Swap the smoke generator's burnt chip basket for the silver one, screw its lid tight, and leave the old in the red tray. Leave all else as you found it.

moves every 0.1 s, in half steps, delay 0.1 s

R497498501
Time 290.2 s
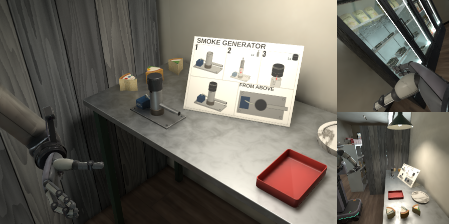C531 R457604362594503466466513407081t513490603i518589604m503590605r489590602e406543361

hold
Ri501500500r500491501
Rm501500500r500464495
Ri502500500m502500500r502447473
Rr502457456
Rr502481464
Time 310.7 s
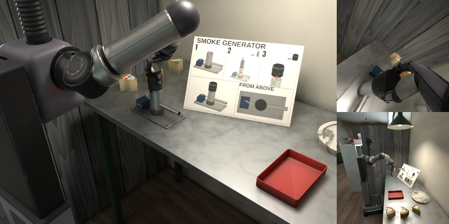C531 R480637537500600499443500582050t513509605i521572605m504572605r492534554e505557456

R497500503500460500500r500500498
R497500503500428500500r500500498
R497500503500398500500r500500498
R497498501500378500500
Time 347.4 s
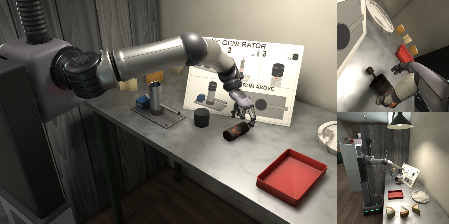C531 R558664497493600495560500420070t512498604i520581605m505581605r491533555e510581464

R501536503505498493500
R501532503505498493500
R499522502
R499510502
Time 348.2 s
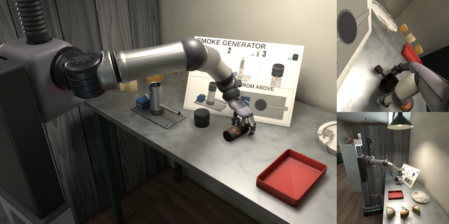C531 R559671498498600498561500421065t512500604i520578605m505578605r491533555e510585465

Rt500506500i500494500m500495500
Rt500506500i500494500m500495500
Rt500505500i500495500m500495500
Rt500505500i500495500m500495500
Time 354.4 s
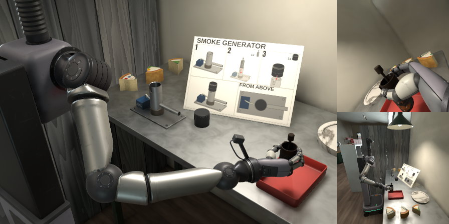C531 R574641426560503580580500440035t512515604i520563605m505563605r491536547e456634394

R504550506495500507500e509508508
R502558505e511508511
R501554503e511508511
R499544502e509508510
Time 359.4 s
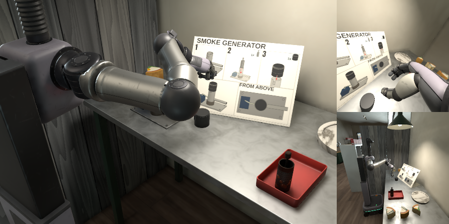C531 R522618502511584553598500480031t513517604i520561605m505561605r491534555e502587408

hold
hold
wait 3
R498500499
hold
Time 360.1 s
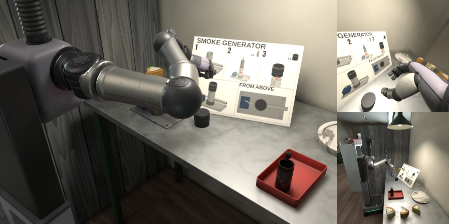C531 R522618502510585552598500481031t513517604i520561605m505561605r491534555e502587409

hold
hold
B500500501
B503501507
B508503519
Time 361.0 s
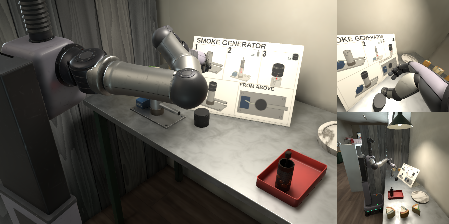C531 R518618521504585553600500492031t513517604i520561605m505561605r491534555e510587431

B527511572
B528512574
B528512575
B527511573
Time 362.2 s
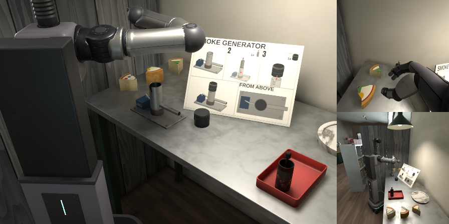C531 R479618595480585549593500538031t513517604i520561605m505561605r491534555e514587506

hold
hold
hold
hold
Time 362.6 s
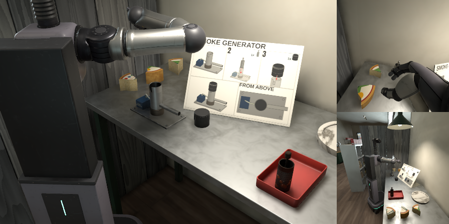C531 R479618594480585549593500538031t513517604i520561605m505561605r491534555e514587506

hold
R515502511496504498500
R534504523491510496500
R562510539483516495500
R583514551477522492500
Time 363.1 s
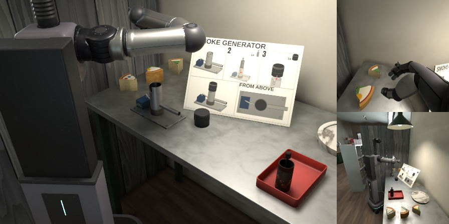C531 R483618596482586547594500535031t513517604i520561605m505561605r491534555e514587508

R599518559473526493500
R607520561471528492500
R611524560468528493500
R615526558468526493500
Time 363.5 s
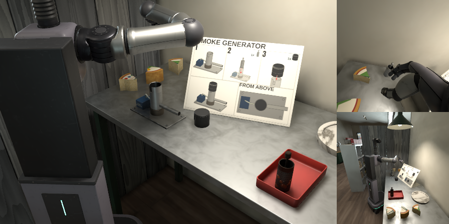C531 R500622606492593535598501521031t513517604i520561605m505561605r491534555e512585519

R617530557466524494500
R616532554466524494500
R611532550467522497500
R603532544468520497500e456506594
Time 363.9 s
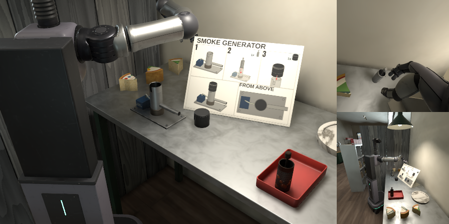C531 R520627615498599516600501506031t513517604i520561605m505561605r491534555e507583533

R583526531475516498500
R559518521484510497500
R535510510490506498500
R517504505
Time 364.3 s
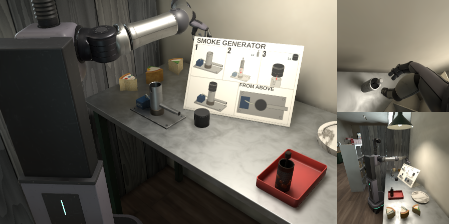C531 R533632620499600502600501497031t513517604i520561605m505561605r491534555e501584544

R508502501
hold
hold
hold
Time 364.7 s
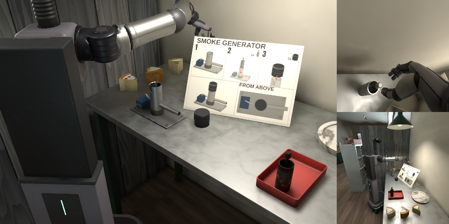C531 R535633621500600500600500497031t513517604i520561605m505561605r491534555e500584546

hold
hold
R496496498
hold
R497496497
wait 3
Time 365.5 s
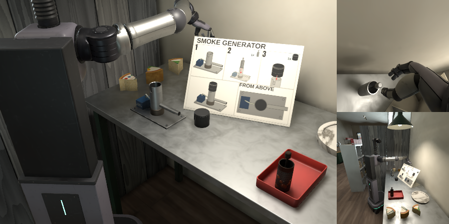C531 R535632620500600500600500497031t513517604i520561605m505561605r491534555e500584545

R499514497
R502530496
R502542494
R502544494
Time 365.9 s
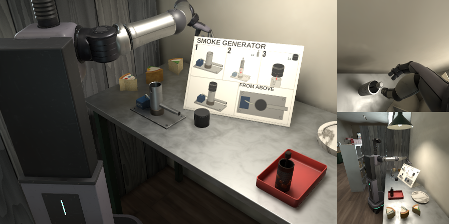C531 R536636620500600500600500497031t513517604i520561605m505561605r491534555e500586545

R500540496
R499534497
R498532499
R498528499
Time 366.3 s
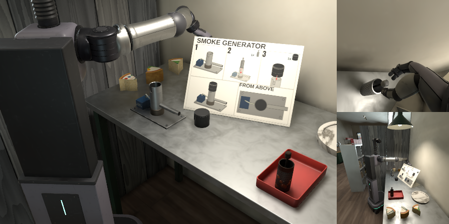C531 R536643620500600500600500497031t513517604i520561605m505561605r491534555e500588546

R498518499
hold
hold
hold
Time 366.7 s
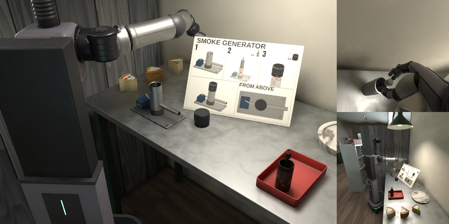C531 R536646620500600500600500497031t513517604i520561605m505561605r491534555e500589546

R496498498t500504500i500497500m500496500
Rt500505500m500495500
Ri500496501m500495500
Rt500504500i500497501m500495500
Rt500504500i500496500m500495500
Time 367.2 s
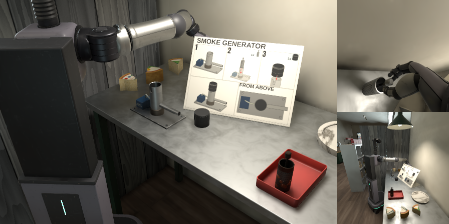C531 R536646620500600500600500497021t513522604i520558606m505555605r491534555e500589546

Ri500494500m500495500
Rt500503500i500494500m500495500
Rt500504500i500494500m500495500
Ri499494500m500494500
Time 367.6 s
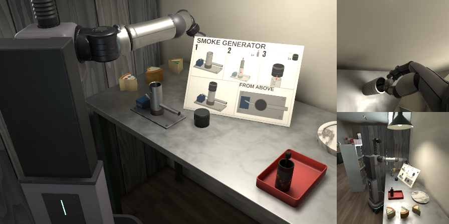C531 R536646620500600500600500497012t513526604i520551606m505550606r491534555e500589546

Rt499499500i499493500m500499500
Rt500503499i499498499m500498499
Rt500509497i499497498m500497497r500500499
Rt501511497r500500497
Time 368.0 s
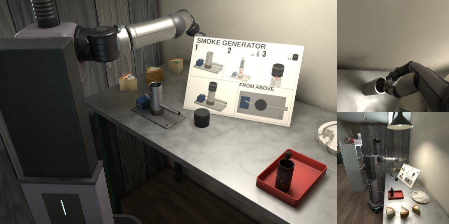C531 R536646620500600500600500497010t513526604i520549606m505548605r491534555e500589546

hold
Rt501508498m500496499
Rr500500498
Ri499495498r500500498
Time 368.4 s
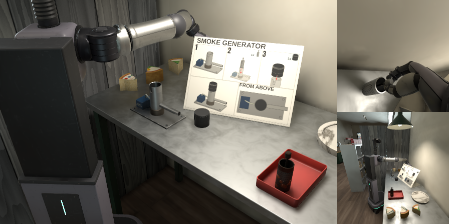C531 R536646620500600500600500497009t513527604i520549606m505549605r491534552e500589546

hold
Rt500508498r500500498
R499488497t501509498r500501498
R499474497r500501498
R499450497t501510497r500501498
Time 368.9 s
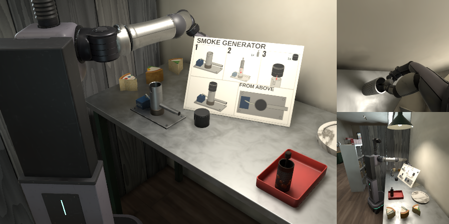C531 R536645620500600500600500497009t513527604i520549605m505548606r491535549e500588546

R496426498m499495498
R493406497r500501499
R485394494t500511497i499494498m500494497r500501499
R464398487500506500500
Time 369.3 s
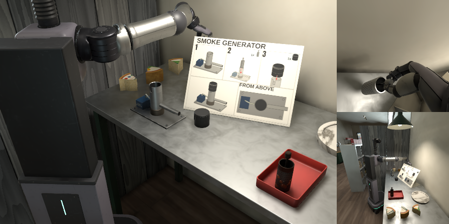C531 R536633620500600500600500497009t513527604i520550605m505548606r491536548e501583544

R433412478500516500500
R402434469498524499500e503484493
R381452462498528499500e502490496
R370466458498528499500e498482499
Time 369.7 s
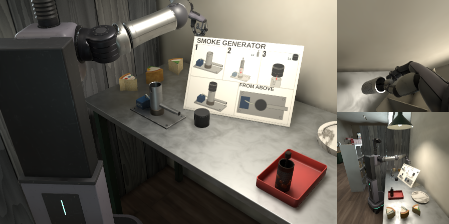C531 R524620616500600500599500488009t513527604i520549605m506548605r491536547e502579542

R367472456500530500500e491466505
R365476455499530502500e483450508
R365476455499530502500e474438515
R364476457497530501500e464428517
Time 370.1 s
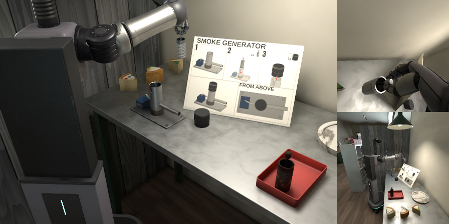C531 R503615609500600501596500472009t513527604i520549605m506548605r491536547e500572543

R365476455497530501500e455422520
R365476453498532499500e449426522
R365476453498532499500e442430523
R365476455497532501500e433430524
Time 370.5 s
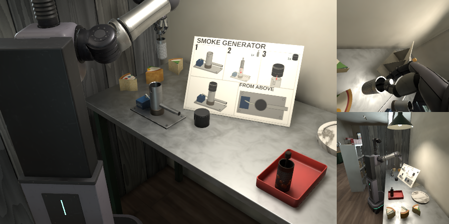C531 R480611602500600500590500456009t513527605i520549605m506548605r491536547e492560547

R365476455497530501500e423424522
R367476456499530502500e413420515
R370476458500530500500e403420509
R386480462500528500500e405430503
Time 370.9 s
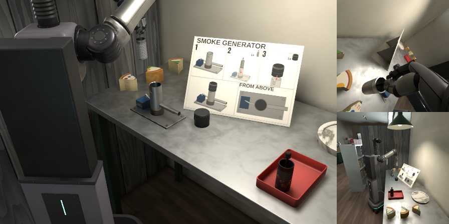C531 R459608595500600500581500441009t513527605i520549605m506548605r491536547e478547549

R410484470499522502500e424448500
R439488480499514502500
R465492490499508502500
R483496495
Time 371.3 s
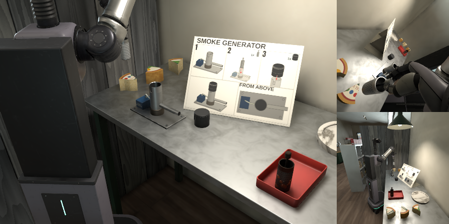C531 R444605590500600500574500432009t513527605i520549605m506548605r491536547e468540549

hold
hold
R496498498
hold
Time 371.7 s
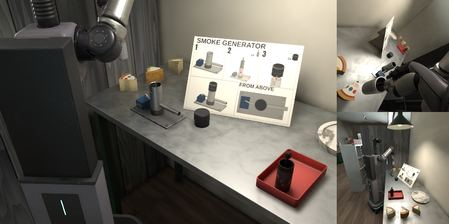C531 R443605590500600499573500432009t513527605i520549605m506548605r491536547e468540550

hold
B497499496
B488496484
B476493468
B464490453
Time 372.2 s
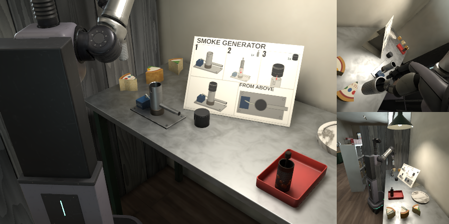C531 R446606587500600499571499429009t513527605i520549605m506548605r491536547e471540541

B455487441
B449486434
B448486431
B450487434
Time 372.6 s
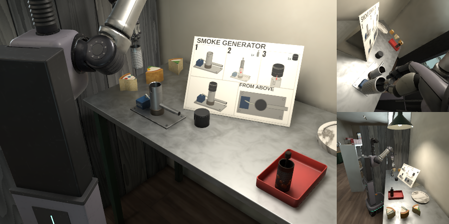C531 R467605555499600500557500418009t513527605i520549605m506548605r491536547e483540506

B456488442
B466490454
Rt501512496i499495499m499495498 B478493469
B490497486
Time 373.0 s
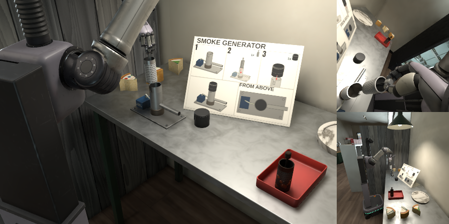C531 R478605525500600500543500410009t513527605i520549605m506548605r491536547e487540479

hold
hold
hold
hold
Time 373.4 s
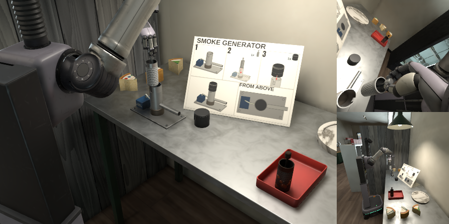C531 R479605525500600499542500409008t513528604i520550606m505548606r491536547e487540478

hold
hold
hold
R498500519498498499500t500510497i499494498
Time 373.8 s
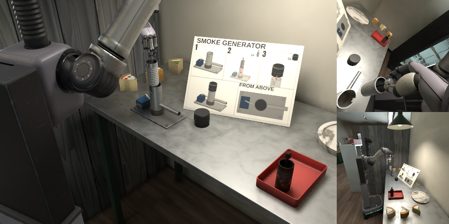C531 R479605524500600500542500409008t513528604i520550606m505548606r491536547e487540478

R500502537498494499500
R499504554497490497500e469512548
R499506563497490497500e456510553
R498512556497490497500e460512548
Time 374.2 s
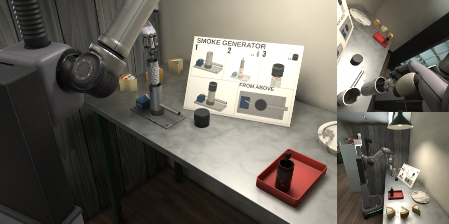C531 R480606530500600498545498411008t513528604i520550606m505548606r491536547e483542485

R497520542e475516539
R499526523e490516524
R499530508
R499528502
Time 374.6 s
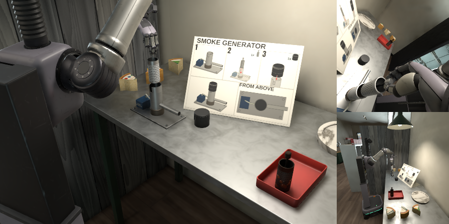C531 R480609537501600497548497412008t513528604i520550606m505548606r491536547e480544490

R496524498
R496514498
hold
hold
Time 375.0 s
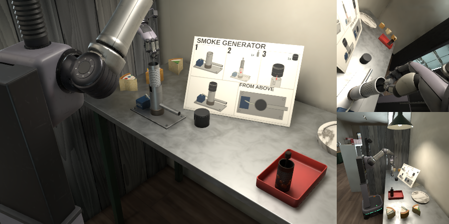C531 R480613537501600497548497412008t513528604i520550606m505548606r491536547e480546491

hold
R500518500
R500540500
R500560500499502502500
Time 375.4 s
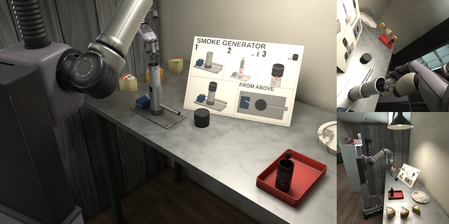C531 R480615537501600497548497412008t513528604i520550606m505548606r491536547e480547491

R500568500
R499566497
R499558497
R496546498
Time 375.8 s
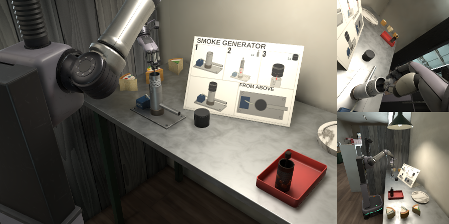C531 R480626537500600497547497412008t513528604i520550606m505548606r491536547e482552495

R496536498
R498522499
hold
hold
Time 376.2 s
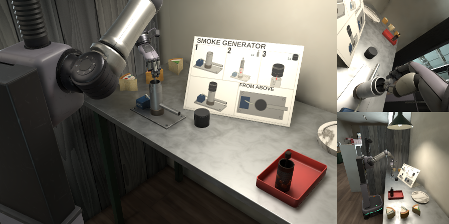C531 R480632537501600497547497412008t513528604i520550606m505548606r491536547e482554496

hold
hold
R496506498
R496516498
R498524499
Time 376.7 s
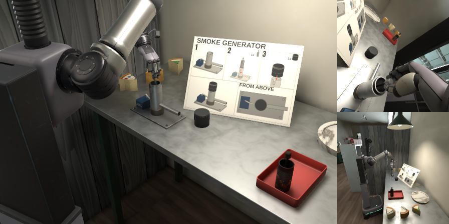C531 R480634537500600497547497412008t513528604i520550606m505548606r491536547e482555496

R498524499t499510497m500495498
R498516499
R498508499
hold
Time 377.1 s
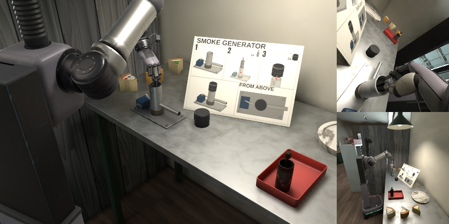C531 R480637537500600497547497412009t513528604i520549606m505549606r491536547e482556497

hold
Rt500508497i499496498m500496498
R498500499t500503499i500499499m500499499
Rt500499500i500501500m500501500
Rt500498500i500502500m500502500
Rt500497500i500503500m500503500
Rt500496500i500505500m500505500
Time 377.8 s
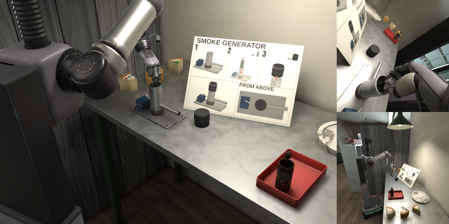C531 R480637537500600497547497412012t512525604i520551606m505550606r491536547e482557497

Rt500490500i500511500m500512500r500499504
Rt500493500i500509500m500510500
Rr500499504
Rm500502500r500499504
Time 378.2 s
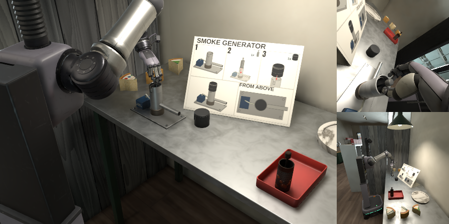C531 R480637537500600497547497412031t512518604i520561606m505561606r491535550e482557497

Rr500499504
Ri499500500
Rr500500502
hold
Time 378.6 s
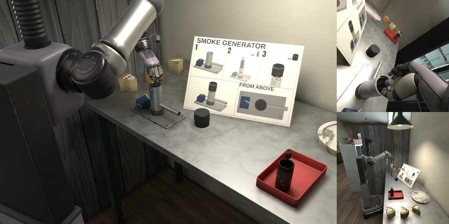C531 R480637537500600497547497412032t512517604i520562605m505562606r491534555e482557497

hold
R498474499t500492501i500508500m500508500
R499450497t500483501i500516500m500517500
R507438494500492500500t500481500i500519500m500519500
R518444488500482500500m500513499
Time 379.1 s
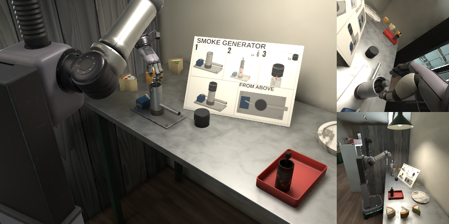C531 R481631537501600497548497413061t512503605i520577606m505577606r491534555e482553495

R531466483500470500500
R543488477500460500500
R550504474500454500500
R553510473502450501500
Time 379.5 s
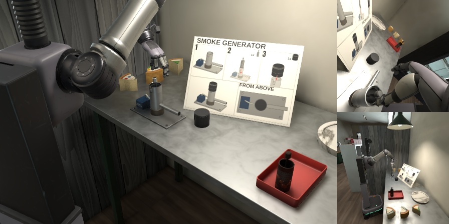C531 R487628534501600497565497424073t512497605i520582606m505583605r491534555e486549489

R553510473502450501500
R551510472502450501500
R551510472500450500500e527484451
R551512472500450500500
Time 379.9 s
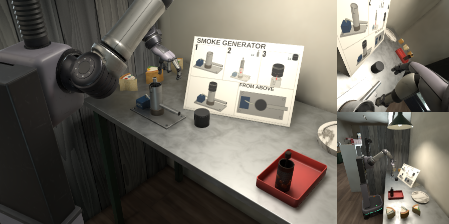C531 R497630530501600498584499446073t512497605i520582606m505583605r491534555e492547481

R550512474500450500500
R552510474502452501500
R553510473502452501500
R553512473502452501500
